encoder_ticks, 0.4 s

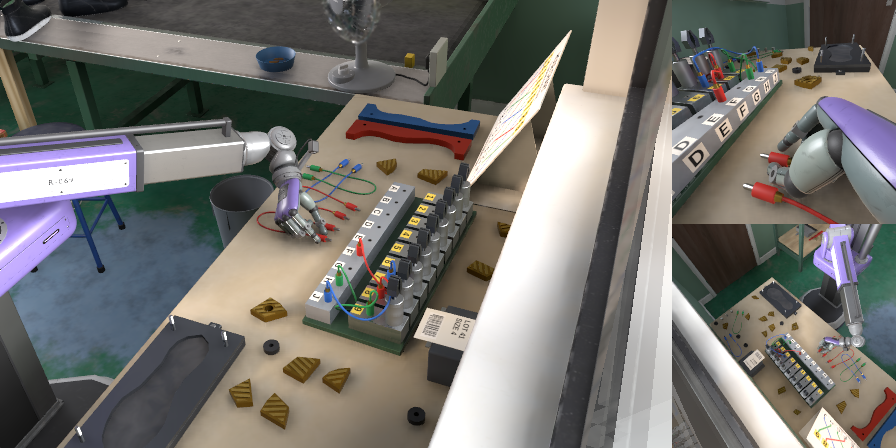R joints -54 77 201 -56 -95 164, 592 415 16, 71 -7 -70, -3 -100 7, 4, tips 15 31 122, 16 63 122, 6 36 86, -9 31 78, -18 32 70. Torso joints 590. Base. Camera 1142 -647 962, -34 71 -61, 92 40 -4
1435,2928,201,1408,970,3914,4,15,31,122,16,63,122,6,36,86,-9,31,78,-18,32,70,590,0,0,2048

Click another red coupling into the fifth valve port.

1436,2917,204,1409,978,3922,3,15,32,122,16,63,122,7,37,87,-8,31,78,-17,32,70,590,0,0,2048
